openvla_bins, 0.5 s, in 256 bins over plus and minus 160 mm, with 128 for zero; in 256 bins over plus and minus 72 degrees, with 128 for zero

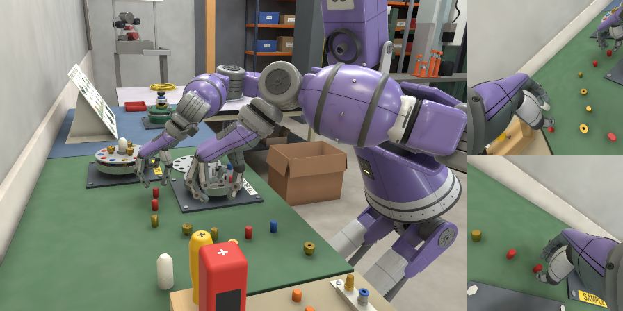R -210 69 936, -2 94 34, -99 2 -13, 28, tips 15 25 124, 23 68 126, 7 68 125, -10 40 66. L -29 68 637, -2 94 34, 99 -1 10, 33, tips 15 -23 125, 24 -71 126, 6 -71 126, -10 -40 66. Base. Camera 436, 2 -94 -34

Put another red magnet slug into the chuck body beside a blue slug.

128 141 132 128 128 128 32 128 131 128 128 122 128 128 121 128 128 128 128 128 128 128 128 128 128 87 128 128 128 128 128 128 128 128 128 128 128 128 128 128 128
